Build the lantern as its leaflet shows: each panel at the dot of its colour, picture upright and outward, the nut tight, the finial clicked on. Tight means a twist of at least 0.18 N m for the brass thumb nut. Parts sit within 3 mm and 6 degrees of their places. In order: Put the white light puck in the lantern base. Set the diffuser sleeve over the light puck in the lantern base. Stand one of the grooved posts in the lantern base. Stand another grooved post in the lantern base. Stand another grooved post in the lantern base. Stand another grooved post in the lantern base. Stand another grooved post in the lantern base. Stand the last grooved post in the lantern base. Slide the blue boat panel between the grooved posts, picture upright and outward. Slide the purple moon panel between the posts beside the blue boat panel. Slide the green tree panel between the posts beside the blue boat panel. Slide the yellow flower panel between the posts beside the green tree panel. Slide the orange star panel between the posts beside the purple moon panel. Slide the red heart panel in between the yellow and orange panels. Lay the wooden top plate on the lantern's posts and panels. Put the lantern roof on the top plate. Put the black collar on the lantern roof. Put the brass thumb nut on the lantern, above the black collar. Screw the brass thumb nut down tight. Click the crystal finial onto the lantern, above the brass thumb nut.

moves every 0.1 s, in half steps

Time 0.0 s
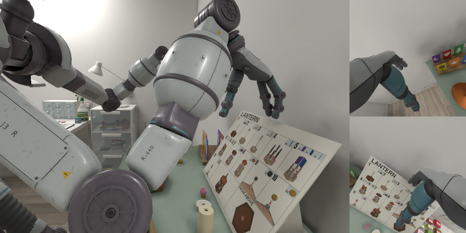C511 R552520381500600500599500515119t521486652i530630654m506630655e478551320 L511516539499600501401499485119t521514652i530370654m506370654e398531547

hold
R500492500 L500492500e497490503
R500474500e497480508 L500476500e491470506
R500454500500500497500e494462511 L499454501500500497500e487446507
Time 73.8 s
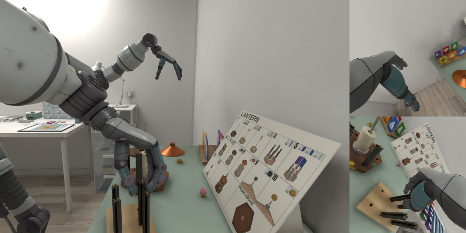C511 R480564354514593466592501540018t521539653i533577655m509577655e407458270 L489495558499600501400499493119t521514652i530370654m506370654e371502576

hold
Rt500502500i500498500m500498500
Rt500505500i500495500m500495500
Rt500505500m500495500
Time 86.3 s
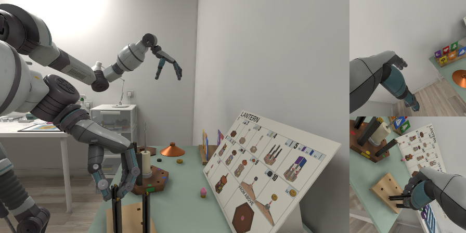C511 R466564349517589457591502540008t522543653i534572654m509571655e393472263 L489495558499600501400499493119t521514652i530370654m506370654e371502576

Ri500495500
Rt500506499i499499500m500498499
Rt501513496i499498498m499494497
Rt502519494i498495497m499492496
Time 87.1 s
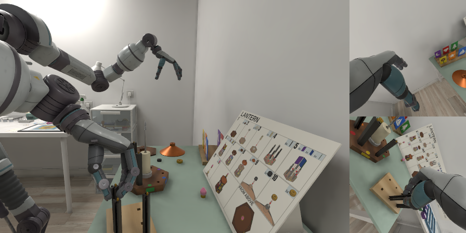C511 R466564349517589457591502540004t522545653i533570654m509569654e393472263 L489495558499600501400499493119t521514652i530370654m506370654e371502576

R504476507500504500500e510488504
R508450520500510500500e525484512
R519438548501520499500e563492536
R528446574500530500500e601508566
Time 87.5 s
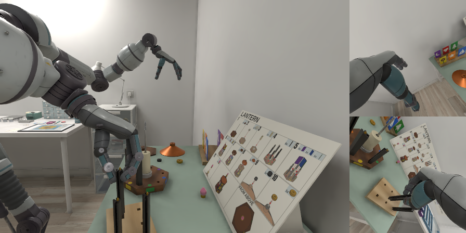C511 R468555355513589457595501531004t522545653i533570654m509569654e398470265 L489495558499600501400499493119t521514652i530370654m506370654e371502576

R536448591500538500500e624512589
R539448594500540500500e624510603
R536452594500540500500e618510611
R536450594499540499500e609506617
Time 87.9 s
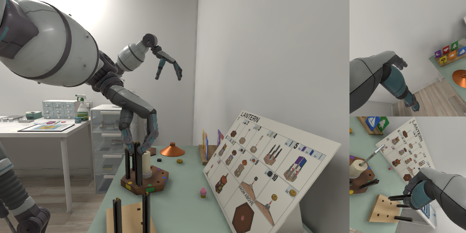C511 R476545374501589455600501503004t522545653i533570654m509569654e423472285 L490495559499600501400499493119t521514652i530370654m506370654e371502576

R535450595499542499500e599506621
R536452594500542500500e591486624
R536456594500540500500e585452627
R535468589499538499500e577430629
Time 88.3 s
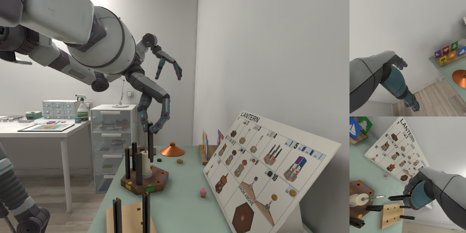C511 R483535393488589456597500474004t522545653i533570654m509569654e442468309 L489495558499600501400499493119t521514652i530370654m506370654e371502576

R529506575499538499500e560446618
R522548554500540497500e544472602
R515582527501538499500e530486582
R508592509501534499500e522486568
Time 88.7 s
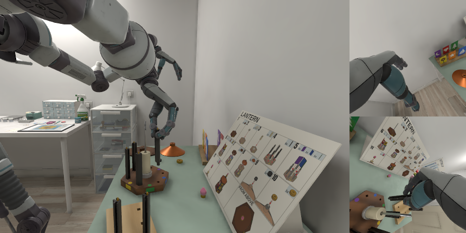C511 R487547402477589461585499448004t522545653i533570654m509569654e452461331 L489495559499600501400499493119t521514652i530370654m506370654e371503576

R506580500501526499500e514486551
R501562499501514499500t500515495e510492538
R500530500e504494518
hold
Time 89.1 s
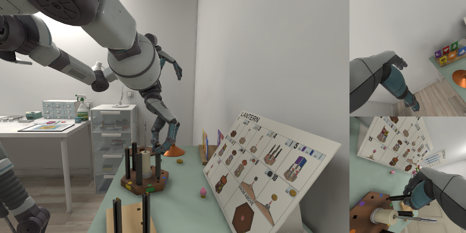C511 R487558402474589463580499440004t521545653i533570654m509569654e455459339 L489495559499600501400499493119t521514652i530370654m506370654e371502576

R500500500500500500500
hold
hold
R500502500501500501500
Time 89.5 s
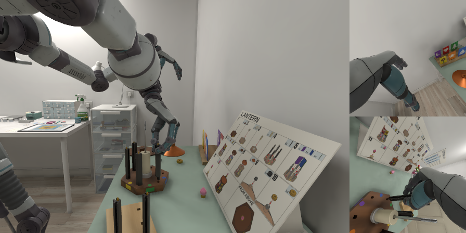C511 R487558402473589463580499440004t521545653i533570654m509569654e455459340 L489495558499600501400499493119t521514652i530370654m506370654e371502576

R501504499503500503500
R501506499503500503500
R500508500
hold
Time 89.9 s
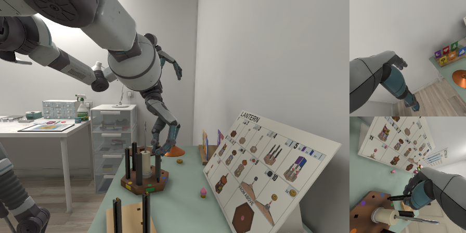C511 R487559402472589464580501440004t521545653i533570654m509569654e454459339 L489495558499600501400499493119t521514652i530370654m506370654e371502576

hold
hold
hold
R500502500
R500506500
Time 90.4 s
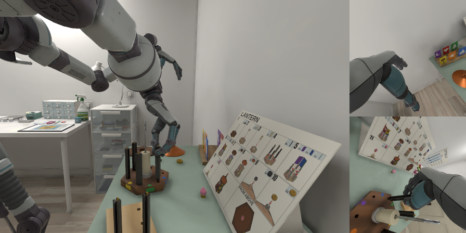C511 R487559402472589465580501440004t521545653i533570654m509569654e454460339 L489495558499600501400499493119t521514652i530370654m506370654e371502576

R501508501
R501510501
R500512500
R499510499
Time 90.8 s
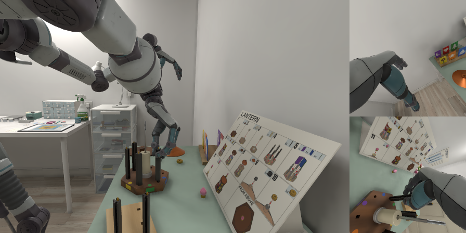C511 R487562402472589464580501440004t521545653i533570654m509569654e455461339 L489495559499600501400499493119t521514652i530370654m506370654e371502576

hold
hold
R500506500
R500514500t499511496i499495498m500494497
R500512500t500504499i500498499m500498499
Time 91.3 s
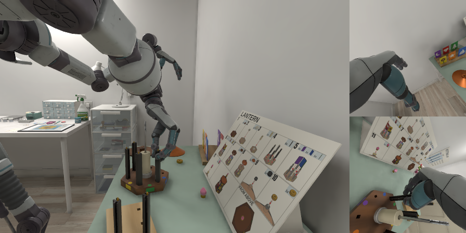C511 R487563402472589465580501440004t521545653i533570654m509569654e454462340 L489494558499600501400499493119t521514652i530370654m506370654e371502576

R501504501t500499500i500501500m500501500
hold
Ri500501500m500501500
Rt500499500i500501500
Rt501497500i500503500m500503500
Rt501496500i500504500m500504500
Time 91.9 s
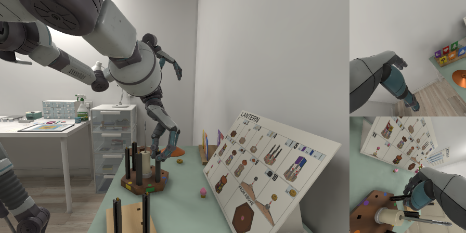C511 R487564402472589465580501440010t521542653i533573654m509572655e455463340 L489495558499600501400499493119t521514652i530370654m506370654e371502576

Ri500503500m500504500
Rt500499500m500503500
R500496500i500501500
R500474500e500480497
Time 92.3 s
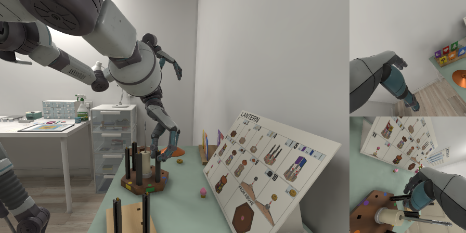C511 R487563402472589464580501440016t522540653i533576654m509576655e455463340 L489495558499600501400499493119t521514652i530370654m506370654e371502576

R503452497e499466490
R511436486500494500500e496454476
R524440471500484500500e490454462
R544456451500474500500e484456446
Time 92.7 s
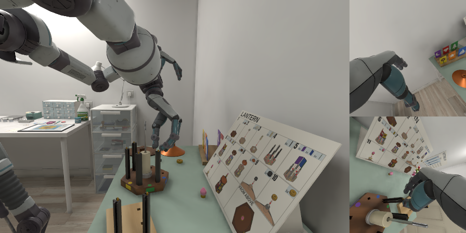C511 R490552399474589463583501444016t522540653i533576654m509577655e454454335 L489495559499600500400499493119t521514652i530370654m506370654e371502576

R557478433499466501500e478464435
R556496423499462501500e474474428
R550500423500462500500e470478421
R537496424500462500500t500499500e463478416
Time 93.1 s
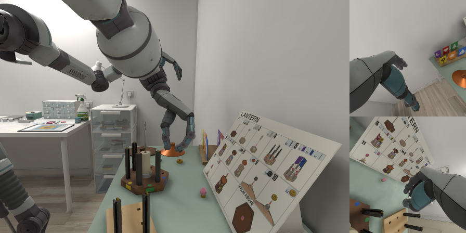C511 R500549386482589458593502464016t522540653i533576654m509577655e448448321 L489495558499600500400499493119t521514652i530370654m506370654e371502576

R525498422500462500500e456482412
R509496421500460497500e448482408
R495498421500460497500e441484403
R478502421500462500500e429500393
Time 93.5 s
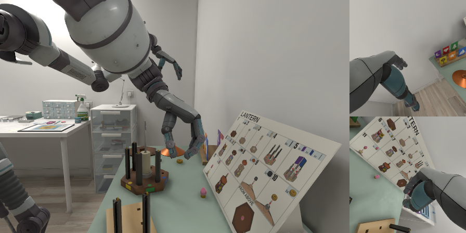C511 R504549368497589454600501495017t522539653i533576654m509577655e438444303 L489495559499600500400499493119t521514652i530370654m506370654e371503576

R467498421500462500500e413520383
R453498420500462500500e401520382
R438504420500462500500e392514387
R436498423500462500500
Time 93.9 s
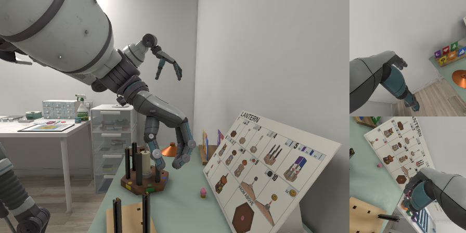C511 R495548353510589455597501523017t522539653i533576654m509577655e418447279 L489495558500600500400500493119t521514652i530370654m506370654e371503576

R433506429499464501500
R450522449501476501500
R471534470501486501500e445538464
R489528489
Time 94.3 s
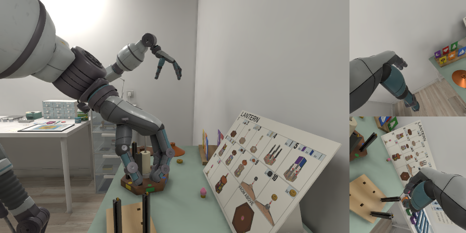C511 R485551342518589458591501541017t522539653i533576654m509577655e399451265 L489494558500600501400500493119t521514652i530370654m506370654e371502576

hold
R501502501
hold
R499504499
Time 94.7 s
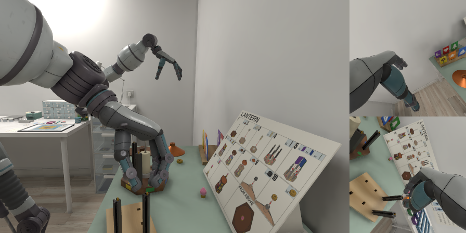C511 R485553342518589458591501541017t522539653i533576654m509577655e399453265 L490495559499600501400499493119t521514652i530370654m506370654e371502576

R500524500e504518501
R501546501e507536504
R500556503
R501546501
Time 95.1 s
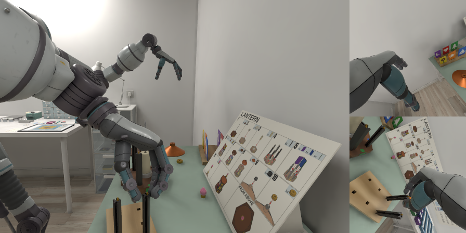C511 R484561342517589458591502541017t522539653i533576654m509577655e400458265 L489494558499600501400500493119t521514652i530370654m506370654e371502576

R500530500
hold
hold
Rt500501500m500498500
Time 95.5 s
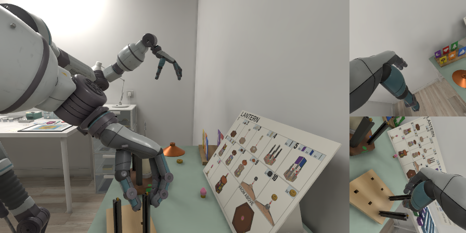C511 R484564342518589458591501541017t522539653i533576654m509577655e401460266 L489494558499600501400500493119t521514652i530370654m506370654e371502576

Rt500505500i500497500m500495500
Rm500495500
R500500500t500504500i500496500m500495499
Rt500504500i500496500m500495499
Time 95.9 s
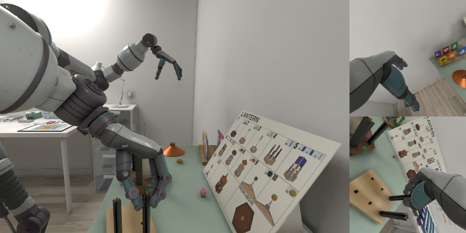C511 R484564342518589458591501541009t522543653i533573654m509572655e401460266 L489495558499600501400499493119t521514652i530370654m506370654e371502576

Rt500499500i500496500m500499500
Ri500496500
Rt500505499i500500499m500498499
Rt501513497i499498499m500495498
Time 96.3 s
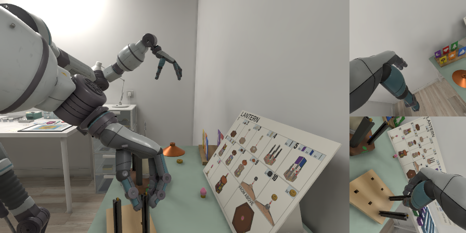C511 R484564342518589458591501541008t522542653i534570655m509571655e401460266 L489495558499600501400499493119t521514652i530370654m506370654e371502576

Rt502518495i499496498m500493497
Ri499493497m499492496
Rt501515495i499492497m499491496
hold
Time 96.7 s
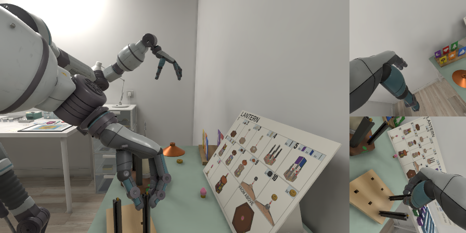C511 R484564342518589458591501541004t522546653i534571654m509570654e401460266 L489495558499600501400499493119t521514652i530370654m506370654e371502576

hold
R500476508500498500500
R501452521500496500500
R504444552500488500500e518476510
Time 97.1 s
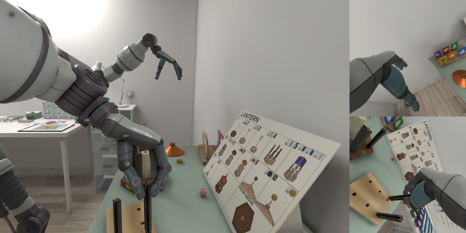C511 R485558345519589459590501543004t522546653i534571654m509570654e400458266 L489494558499600501400500493119t521514652i530370654m506370654e371502576

R505456582500480500500e541480527
R515462601500474500500e553480537
R525462605501472501500e558478542
R527464602501474501500e560478547
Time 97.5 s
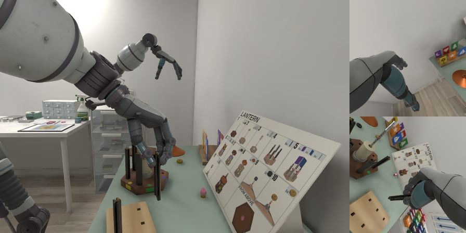C511 R489550366526589463580501559004t522546653i534571654m509570654e410454273 L489495559499600501400499493119t521514652i530370654m506370654e371502576

R529466601503474500500e558476547
R534460601501474499500
R530466599503472500500
R523464603503472500500e550474554
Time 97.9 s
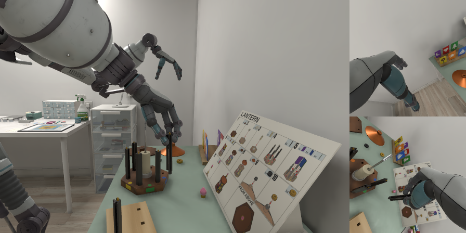C511 R495543384532589469569501572004t522546653i534571654m509570654e423449283 L489495558499600501400499493119t521514652i530370654m506370654e371502576

R515462603503474500500e548470557
R498462603503472500500e542470554
R479462599503472500500e534474546
R457466593501472501500e528476540
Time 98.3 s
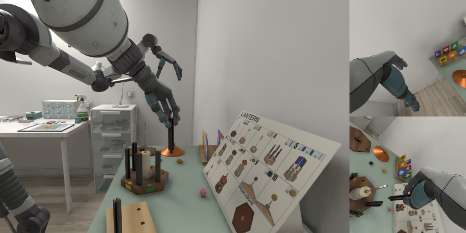C511 R495535409538590478552500586004t522546653i534571654m509570654e432443295 L489495559499600501400499493119t521514652i530370654m506370654e371502576

R441466586501474501500e522478534
R427478577501474501500e518484530
R420498567501472501500e515496521
R433536549503470500500e513520516
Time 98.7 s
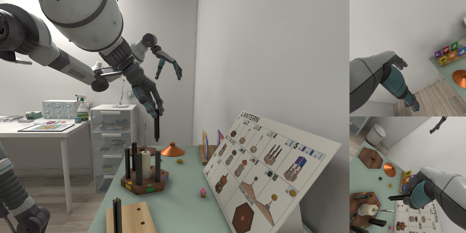C511 R480531425541590486534499594004t522546653i534571654m509570654e437439302 L489495559499600501400499493119t521514652i530370654m506370654e371502576

R453576529501470501500
R477600511501472501500
R496604501501476501500
R500590497501482501500e504550501
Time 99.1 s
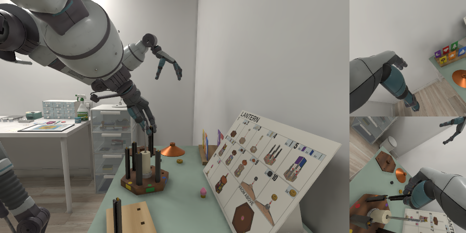C511 R476549428542590494517499598004t522546653i534571654m509570654e439450303 L489495558499600501400499493119t521514652i530370654m506370654e371502576

R500566497501490501500e503536503
R501534499e500522500
Re499508499
hold
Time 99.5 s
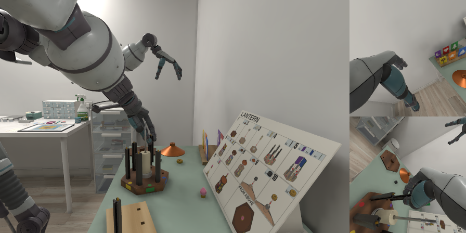C511 R476557428542591496513498599004t522546653i534571654m509570654e439455304 L489494559499600501400500493119t521514652i530370654m506370654e371502576

hold
R499504499499500499500
R500506497494500497500
R500508500
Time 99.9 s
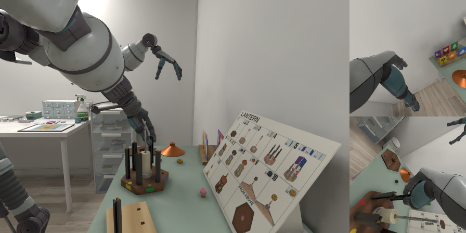C511 R476558427543590495513500599004t522546653i534571654m509570654e440456304 L489495558499600501400499493119t521514652i530370654m506370654e371502576

R500506500
hold
hold
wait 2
R500502500
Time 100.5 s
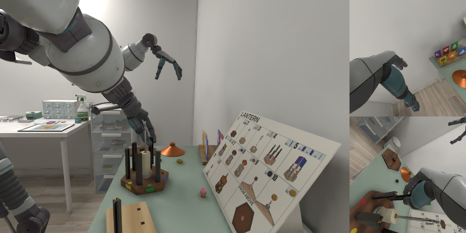C511 R476559427543590494513501599004t522546653i534571654m509570654e440456305 L489495558499600501400499493119t521514652i530370654m506370654e371502576

R500504500
R500508500
R500512500
R500514500
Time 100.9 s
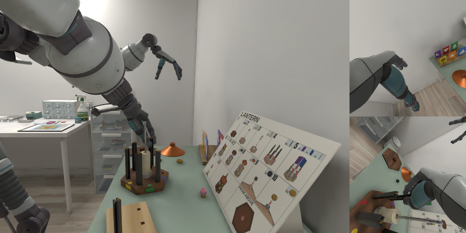C511 R476561427543590494513501599004t522546653i534571654m509570654e440457305 L489495558499600501400499493119t521514652i530370654m506370654e371502576

hold
hold
R500500500
hold
hold
